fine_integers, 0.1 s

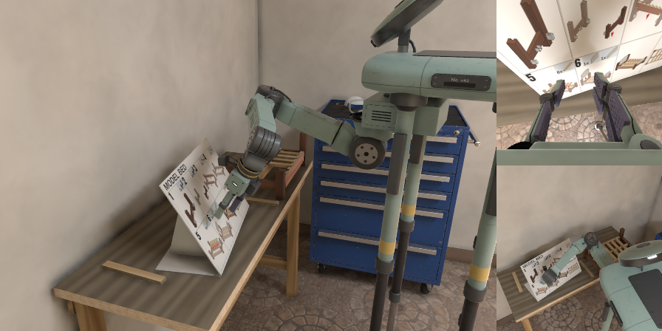R 492 418 158, 51 3 -86, 8 -100 1, 48. Base. Camera -106 1187 660, 52 -77 -36, -83 -55 -2
49226,41814,15755,-30149,-1215,-8252,4792,0,0,0

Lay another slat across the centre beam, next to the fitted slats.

46802,46761,16455,-30077,-1254,-8242,4791,1,-2,1
